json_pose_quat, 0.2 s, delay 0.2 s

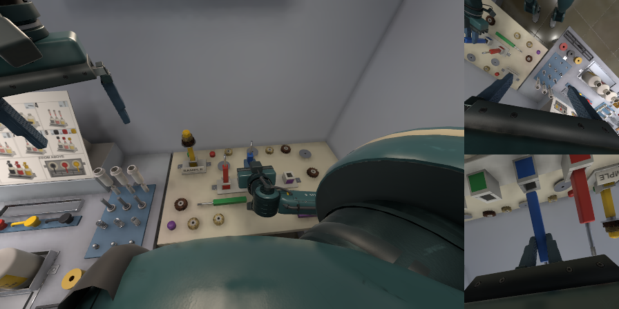R 399 -300 156, 83 -40 -39, 43 90 0, 19. L 414 49 448, 0 0 -100, 0 100 0, 110. Base. Head -31 47. Camera 97 -42 621, 58 -35 -73, -52 -85 0
{"right": {"position": [0.399, -0.300, 0.156], "rotation": [0.539, 0.185, 0.813, -0.122], "gripper": 0.019}, "left": {"position": [0.414, 0.049, 0.448], "rotation": [0.000, 0.000, -1.000, 0.000], "gripper": 0.110}, "base": [0.000, 0.000, 0.000], "head": [-0.547, 0.822]}

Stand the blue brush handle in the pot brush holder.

{"right": {"position": [0.399, -0.298, 0.150], "gripper": 0.000}}
